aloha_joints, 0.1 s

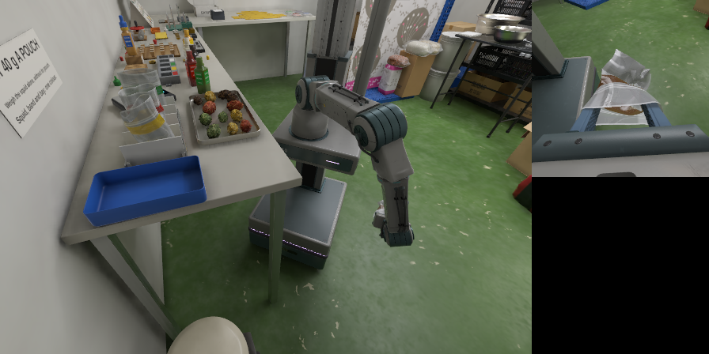R joints -37 75 18 92 25 57 25, 196 383 495, -82 0 -57, -1 100 1, 63. Torso joints 328. Base. Camera 938 191 1236, -69 -30 -66, -40 92 0
[-0.639, 1.312, 0.307, 1.614, 0.428, 0.991, 0.442, 0.57, 0.328, 0.000, 0.000, 0.000]

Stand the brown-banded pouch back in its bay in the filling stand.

[-0.640, 1.319, 0.307, 1.610, 0.428, 0.988, 0.441, 0.58, 0.352, 0.000, 0.000, 0.000]
